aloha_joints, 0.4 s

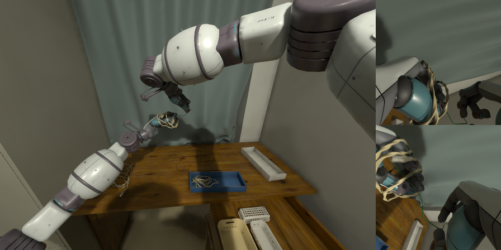R joints 144 7 -119 81 79 -92 50, 789 -10 594, 0 -68 -73, 100 0 0, 5, tips 24 40 133, 26 77 135, 9 54 93. L joints 61 37 -34 95 122 -20 38, 819 75 547, 0 -95 30, -100 0 0, 0, tips 24 -51 152, 31 -72 154, 6 -63 152. Torso joints 521. Base. Head 0 23. Camera 177 0 772, 92 0 -39, 0 -100 0
[1.071, 0.641, -0.602, 1.654, 2.138, -0.347, 0.666, 0.00, 0.024, -0.051, 0.152, 0.031, -0.072, 0.154, 0.006, -0.063, 0.152, 2.513, 0.122, -2.068, 1.420, 1.373, -1.606, 0.877, 0.05, 0.024, 0.040, 0.133, 0.026, 0.077, 0.135, 0.009, 0.054, 0.093, 0.521, 0.000, 0.000, 0.000, -0.001, 0.399]

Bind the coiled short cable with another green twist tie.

[1.071, 0.641, -0.602, 1.653, 2.138, -0.347, 0.666, 0.00, 0.024, -0.073, 0.142, 0.029, -0.052, 0.146, 0.006, -0.060, 0.150, 2.507, 0.137, -2.073, 1.441, 1.363, -1.603, 0.890, 0.05, 0.024, 0.040, 0.133, 0.026, 0.077, 0.135, 0.009, 0.054, 0.092, 0.521, 0.000, 0.000, 0.000, -0.001, 0.399]
